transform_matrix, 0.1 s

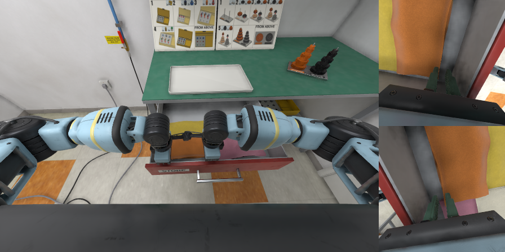R 418 -76 735, 0 0 -100, 100 4 0, 18. L 405 89 736, -1 -1 -100, -100 -3 1, 18. Base. Head 0 54. Camera 206 0 1240, 58 0 -81, 0 -100 0
right matrix: -0.042 0.999 0.000 0.418 0.999 0.042 -0.004 -0.076 -0.004 0.000 -1.000 0.735; gripper: 0.018
left matrix: 0.035 -0.999 -0.010 0.405 -0.999 -0.034 -0.007 0.089 0.006 0.010 -1.000 0.736; gripper: 0.018
base: 0.000 0.000 0.000
head: -0.001 0.950

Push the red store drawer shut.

right matrix: -0.041 0.999 -0.001 0.419 0.999 0.041 -0.004 -0.076 -0.004 -0.001 -1.000 0.746
left matrix: 0.035 -0.999 -0.011 0.406 -0.999 -0.035 -0.007 0.089 0.006 0.011 -1.000 0.748
